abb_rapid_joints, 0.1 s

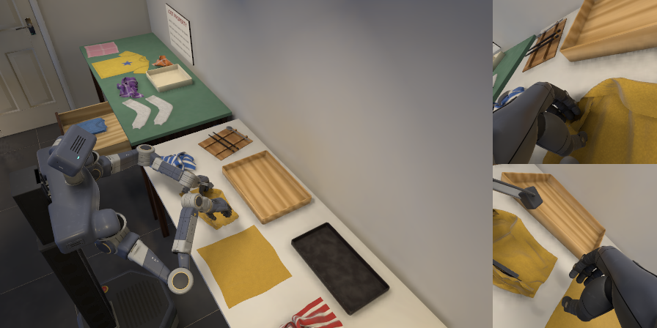R joints 50 69 -68 108 49 -83 35, 527 -181 933, 9 2 -100, 98 18 9, 31, tips 15 24 124, 21 70 125, 4 69 125, -12 70 122, -27 72 109. L joints 13 72 -86 78 33 -100 102, 573 89 817, 4 3 -100, -74 -67 -5, 28, tips 15 -25 124, 21 -69 125, 4 -68 125, -12 -68 122, -27 -70 109. Torso joints 486. Base. Camera 109 -1141 2159, 38 65 -66, 86 -50 0
T_ROB_R: MoveAbsJ [50.5,69.0,-67.8,108.4,49.3,-82.6,35.5], vmax, fine, tool0;
T_ROB_R: g_MoveTo 30.8;
T_ROB_R: Set_thumb [15.1,23.6,124.1];
T_ROB_R: Set_index [20.9,69.8,125.2];
T_ROB_R: Set_middle [3.7,69.0,124.9];
T_ROB_R: Set_ring [-12.1,69.5,121.8];
T_ROB_R: Set_little [-27.5,72.0,109.3];
T_ROB_L: MoveAbsJ [13.5,72.2,-86.0,77.9,32.9,-100.1,102.4], vmax, fine, tool0;
T_ROB_L: g_MoveTo 28.4;
T_ROB_L: Set_thumb [15.1,-25.0,124.2];
T_ROB_L: Set_index [20.7,-68.8,124.9];
T_ROB_L: Set_middle [3.9,-68.0,125.2];
T_ROB_L: Set_ring [-12.3,-67.9,121.7];
T_ROB_L: Set_little [-27.5,-70.3,109.1];
Set_torso [485.8];
Set_base [0.0,0.0,0.0];

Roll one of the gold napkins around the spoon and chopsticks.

T_ROB_R: g_MoveTo 30.9;
T_ROB_R: Set_thumb [15.2,23.2,124.1];
T_ROB_R: Set_index [20.9,70.3,125.2];
T_ROB_R: Set_middle [3.6,69.1,124.8];
T_ROB_R: Set_ring [-12.1,69.6,121.8];
T_ROB_R: Set_little [-28.0,71.6,108.9];
T_ROB_L: g_MoveTo 21.9;
T_ROB_L: Set_thumb [15.1,-29.0,124.2];
T_ROB_L: Set_index [20.7,-65.8,124.9];
T_ROB_L: Set_middle [3.9,-63.0,125.2];
T_ROB_L: Set_ring [-12.3,-62.9,121.7];
T_ROB_L: Set_little [-27.5,-65.3,109.1];
Set_base [0.1,-0.3,0.0];
